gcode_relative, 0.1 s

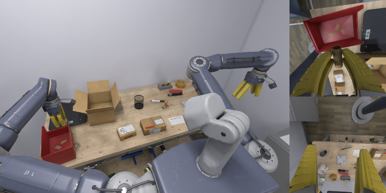R 374 -550 357, 0 0 -100, 0 100 0, 110. L 555 510 219, 0 -1 -100, 100 8 0, 25. Camera -131 252 870, 75 -25 -61, -28 -96 5

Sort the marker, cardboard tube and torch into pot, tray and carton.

T2 G91 G1 X-0.8 Y13.3 Z-20.3 A0.0 B0.0 C0.0 S20.9
